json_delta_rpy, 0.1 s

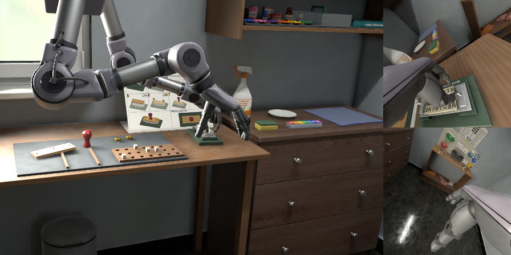R 385 -348 1072, 0 0 -100, 100 0 0, 96, tips 15 -12 123, 26 105 124, 5 106 125, -16 106 122, -40 102 103. L 517 385 856, 0 0 -100, -92 -39 0, 13, tips 15 -27 124, 22 -65 125, 5 -44 67, -12 -41 59, -27 -39 54. Base. Camera 127 -1410 1413, 16 94 -29, 99 -15 6

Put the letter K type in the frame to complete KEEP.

{"left": {"position": {"x": -0.9, "y": -0.1, "z": 4.9}, "grip": 0.15}}
